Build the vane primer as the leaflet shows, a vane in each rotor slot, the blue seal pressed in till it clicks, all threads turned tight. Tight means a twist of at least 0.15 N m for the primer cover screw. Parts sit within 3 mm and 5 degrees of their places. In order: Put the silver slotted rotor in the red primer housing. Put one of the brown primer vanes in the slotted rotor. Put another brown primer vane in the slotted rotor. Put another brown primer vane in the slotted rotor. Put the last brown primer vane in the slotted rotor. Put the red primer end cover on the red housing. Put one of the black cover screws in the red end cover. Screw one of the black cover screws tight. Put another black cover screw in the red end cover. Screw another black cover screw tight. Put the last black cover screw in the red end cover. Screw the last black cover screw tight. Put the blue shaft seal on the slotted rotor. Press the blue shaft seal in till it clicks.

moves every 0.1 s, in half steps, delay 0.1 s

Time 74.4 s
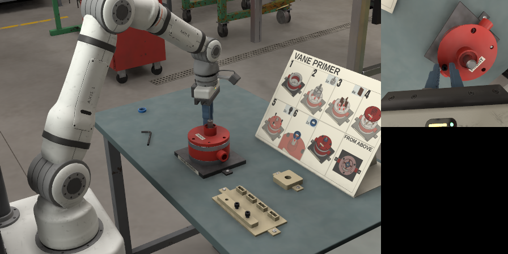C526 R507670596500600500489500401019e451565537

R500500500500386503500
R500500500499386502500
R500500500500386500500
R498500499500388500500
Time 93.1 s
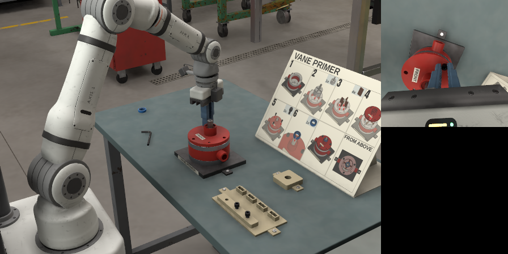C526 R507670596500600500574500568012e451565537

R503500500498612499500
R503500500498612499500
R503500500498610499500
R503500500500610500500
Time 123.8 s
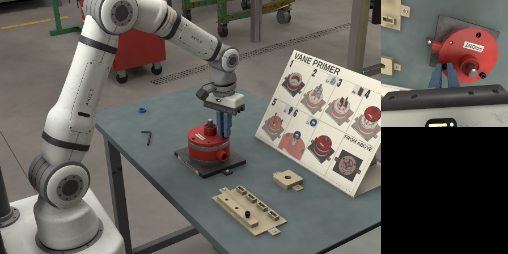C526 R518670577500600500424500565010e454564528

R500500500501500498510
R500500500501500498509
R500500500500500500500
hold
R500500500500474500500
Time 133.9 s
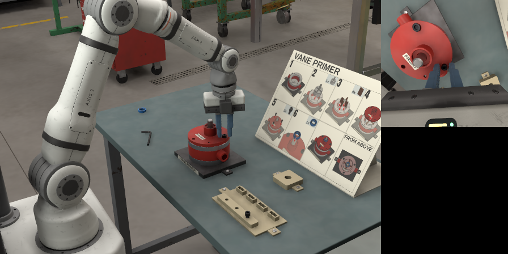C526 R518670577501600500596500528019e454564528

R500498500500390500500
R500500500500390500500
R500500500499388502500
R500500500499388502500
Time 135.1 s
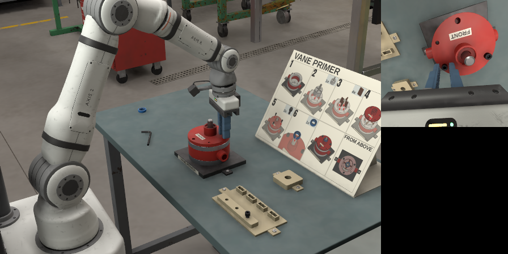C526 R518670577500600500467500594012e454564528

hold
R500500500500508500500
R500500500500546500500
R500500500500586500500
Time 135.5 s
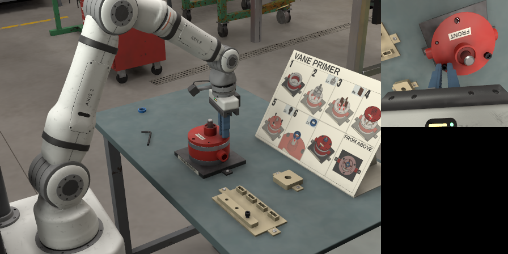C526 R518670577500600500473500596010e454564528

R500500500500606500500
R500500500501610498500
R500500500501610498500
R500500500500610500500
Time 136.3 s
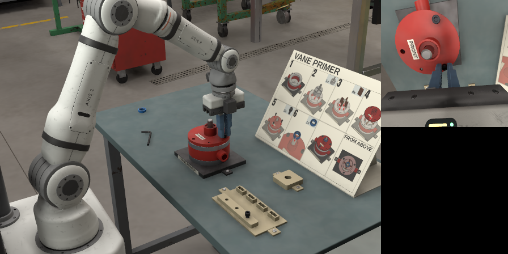C526 R518670577500600500597500526010e454564528

R500500500500612500500
R500500500500612500500
R500500500500610500500
R500500500500610500500
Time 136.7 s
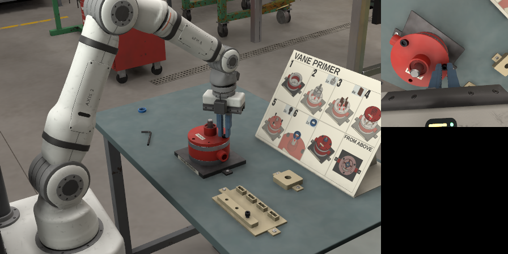C526 R518670577500600500585500448010e454564528

R498500499498610499500
R498500499498612499500
R498500499500612500500
R500500500500610500500
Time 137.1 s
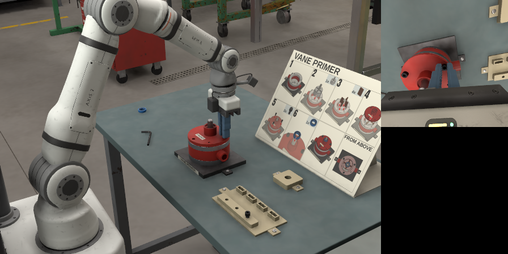C526 R518670577500600500520500402010e454564529

R500500500501610498500
R500500500501604498500
R500500500500566500500
R500500500500526500500
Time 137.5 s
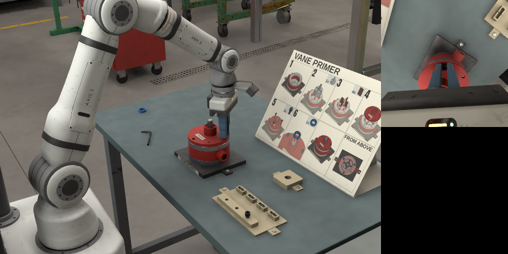C526 R518671577501600500448500414010e454564528

hold
hold
R500500500500548500500
R500500500500594500500
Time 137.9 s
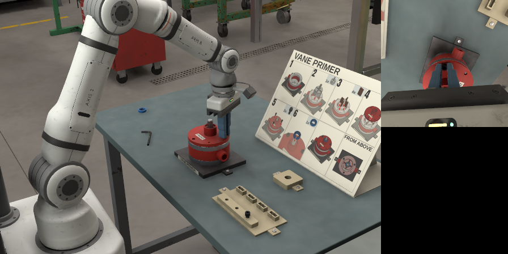C526 R518671577500600500442500418011e454564528

R500500500500616500500
R500500500500616500500
R500500500500616500500
R500500500500614500500
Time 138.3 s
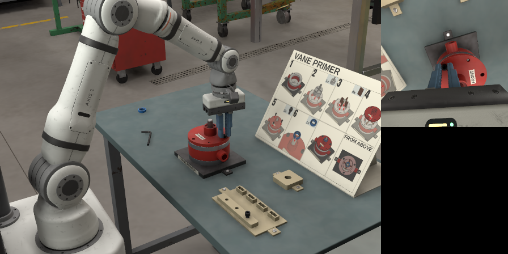C526 R518671577500600500401500487011e454564528

R500500500498614499500
R500500500498608499500
R500500500500570500500
hold
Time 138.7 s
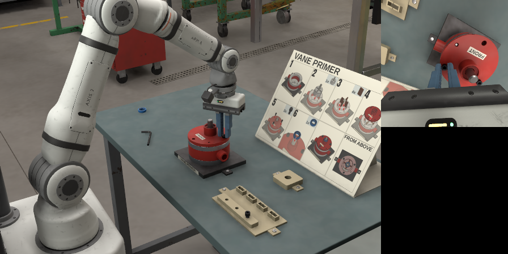C526 R518671577500600500420500560012e454564529

hold
hold
R500500500500500500510
R500500500500500500507
hold
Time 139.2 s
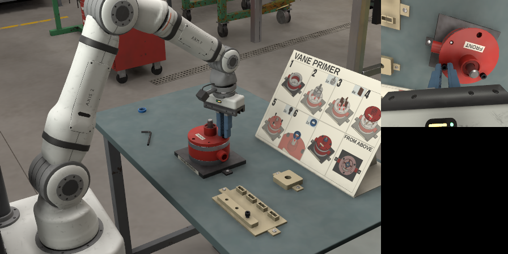C526 R518671577500600500423500564015e454564529

hold
hold
hold
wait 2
R498500499500458500500
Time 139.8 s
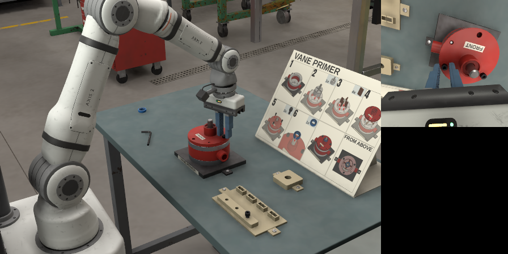C526 R518671577500600500423500564019e454564529

R498500499500418500500
R500498500500400500500
R500498500500398500500
R500500500500396500500
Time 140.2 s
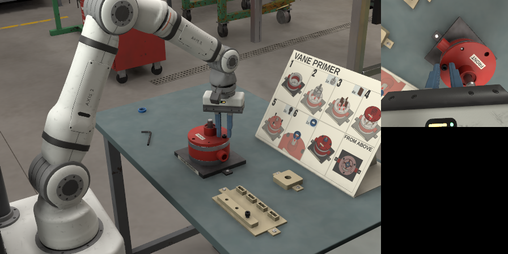C526 R518670577500600500400500503019e454564528

R500500500500404500500
R500500500500440500500
R500500500500478500500
R500500500500496500500
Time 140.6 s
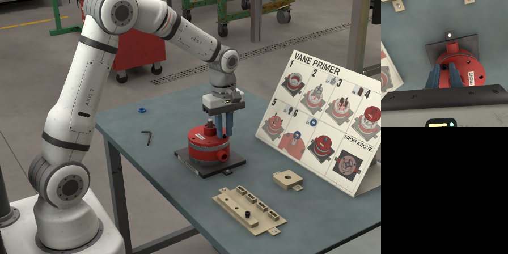C526 R518671577501600500409501458019e454564528

hold
hold
R501484496500496500500
R502470487500492500507
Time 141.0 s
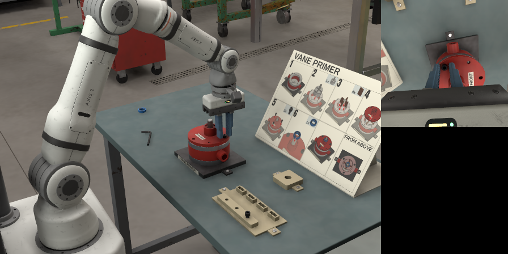C526 R518670577501600500410500457019e453563528

R504470463500480500500
R507482441500470500500
R509492428499464502500
R509498424499462502500
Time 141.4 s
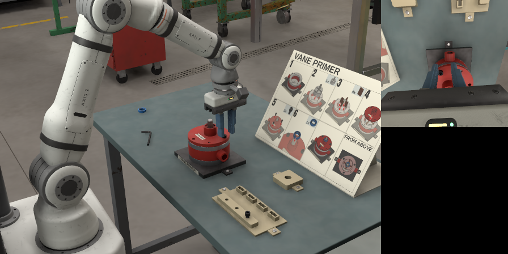C526 R519665566500600500420500440026e450561522

R510502422500462500500
R510506422500462500500
R509508424500462500500
R509510424500462500500
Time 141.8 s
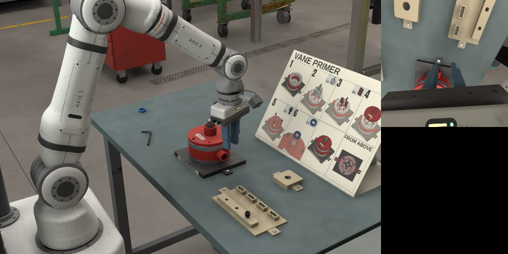C526 R522666549500600501440501420026e449559515

R510512422500460500500
R512512423497460500500
R511514425497462500500
R510516426500462500500
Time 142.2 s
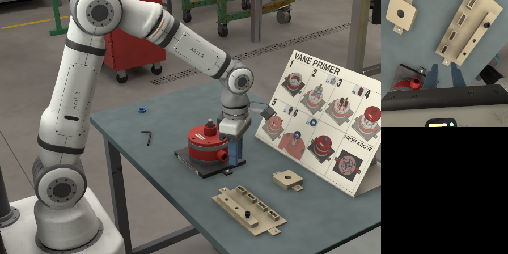C526 R524669533500600500465500406026e449558511

R509518424500462500500
R509520424498462499500
R510524426498462499500
R509526428500462500500
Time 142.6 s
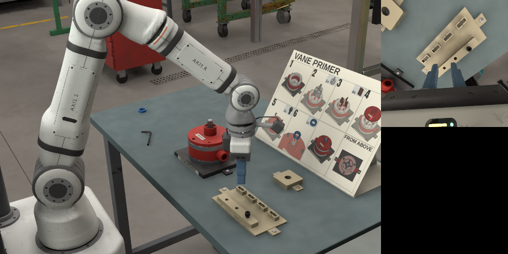C526 R526674517500600500492500400026e451559506

R511530432500462500500
R508532440500466500500
R506532460498474499500
R503526478497484500500
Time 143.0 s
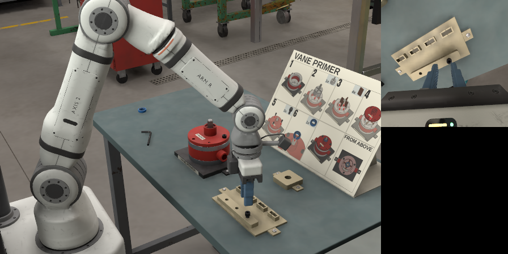C526 R528680505500600501516501401026e456560502

R500516493497492500500
hold
hold
hold
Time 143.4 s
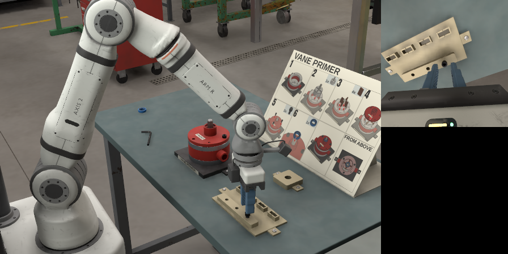C526 R528682504500600500520500402026e458561502

R503510500
R503520500
R503524500
R500520500
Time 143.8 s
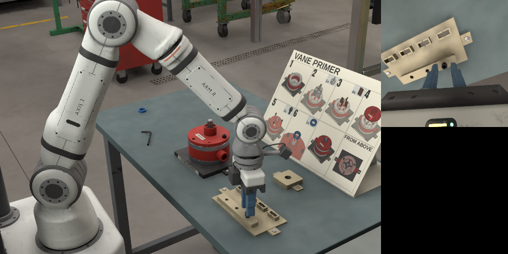C526 R528686504500600500520500402026e460562502

R500512500
hold
hold
R500498500500500500474
hold
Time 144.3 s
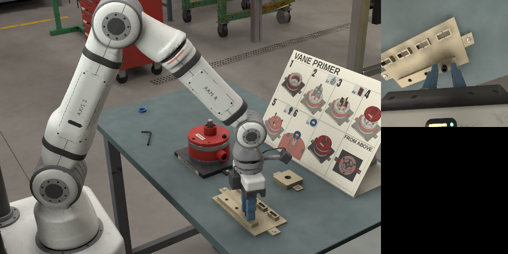C526 R528687504500600500520500402026e461563502

R500500500
hold
hold
hold
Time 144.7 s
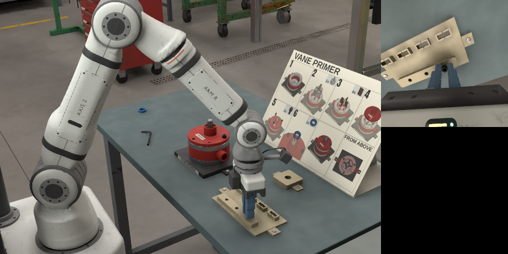C526 R528687504500600500520499402012e461563502

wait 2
R500484500
R498466503500496500500
R492456514501484498500
R485460529500472500500
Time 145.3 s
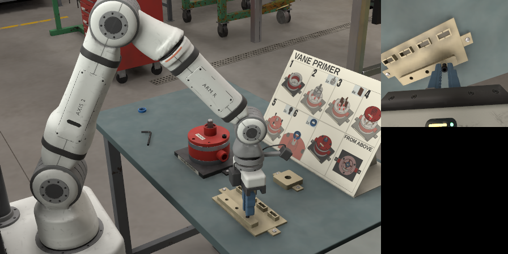C526 R528683504500600500522500403012e457561502

R480464542500466500500
R477468550502462501500
R475472553502460501500
R476474556500460500500
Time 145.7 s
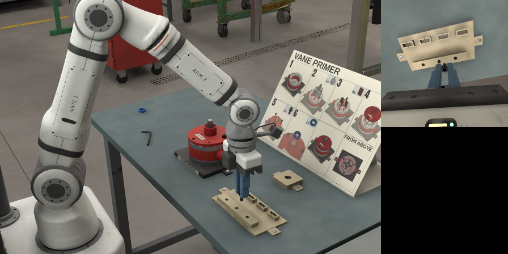C526 R524675513501600500547500412012e450558505

R474476558500462500500
R473478557499462502500
R474480558502462501500
R474482558502460501500
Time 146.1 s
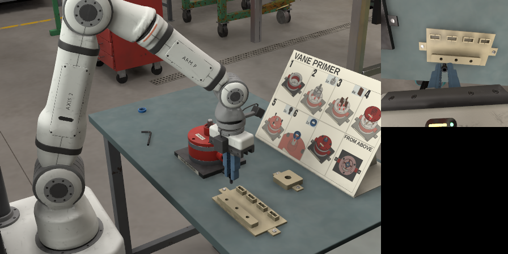C526 R518670526501600499570499428012e444556508

R472482558500460500500
R473484559500462500500
R473484559502462501500
R474484558502460501500
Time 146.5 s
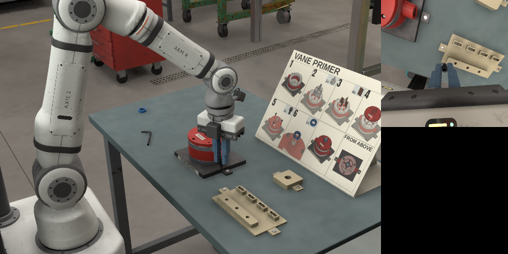C526 R513667538501600500587499451012e440556510

R474484558500460500500
R473486559500462500500
R473488559502462501500
R473490559502460501500
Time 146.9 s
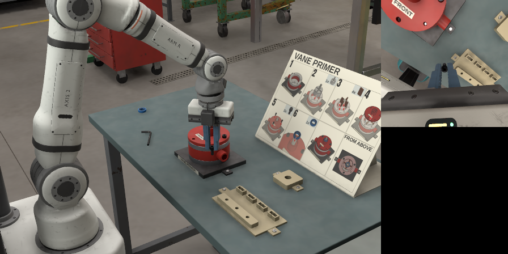C526 R507664551501600500598499478012e437555512

R475490561500460500500
R474492562500462500500
R472494561502462501500
R473498559502462501500
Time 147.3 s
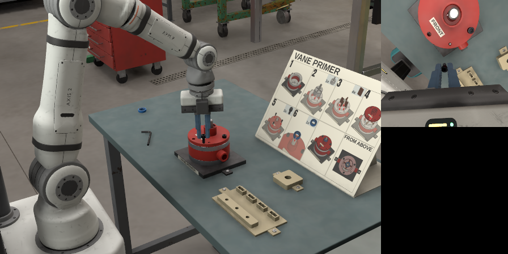C526 R501662564501600500600499507012e437556516

R474504558500462500500
R476510552500464500500
R485516536502474501500
R492518519502484501500
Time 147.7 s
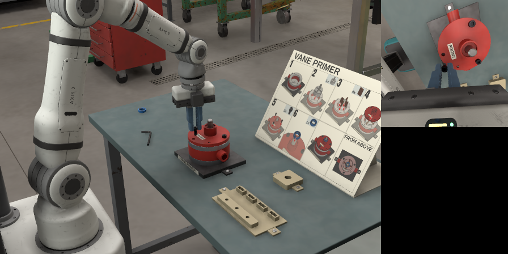C526 R496663576501600500594500534012e438557521

R497512508500492500500
hold
hold
hold
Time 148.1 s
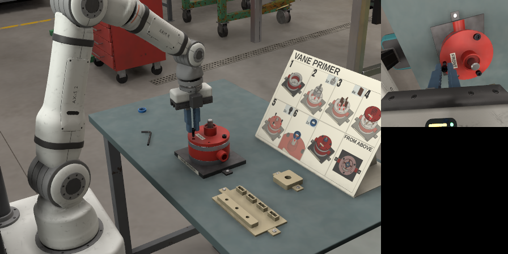C526 R496665577500600500592500538012e438557522

hold
R500506500
R501510498
R501514498
R500512500
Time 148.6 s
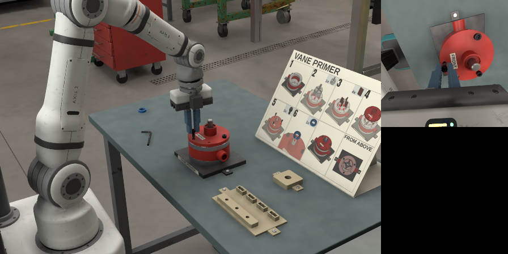C526 R496667577500600500592500538012e439557522

R500512500
R500512500
R500512500
R498510499
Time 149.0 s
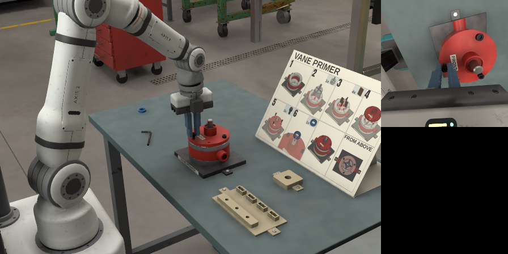C526 R496669577501600500592500538012e440558523

R498506499
hold
hold
R500502500500546500500
